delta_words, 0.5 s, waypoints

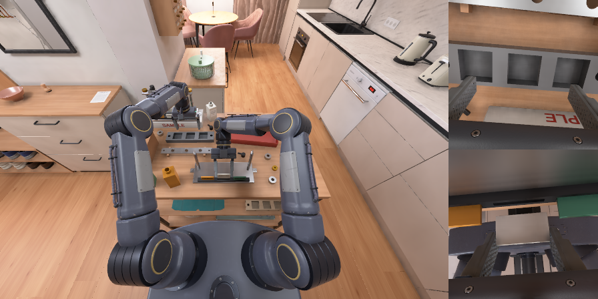R -1 611 321, 1 61 -79, 100 0 1, 59. L -200 587 601, 0 100 0, -100 0 -1, 110. Base. Head 0 53. Camera 684, 0 80 60, 100 0 0

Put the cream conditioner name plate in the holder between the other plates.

R left 2 down 13 near 2 tipaway 1 cw 1 close 6 L right 0 tipaway 0 E501500
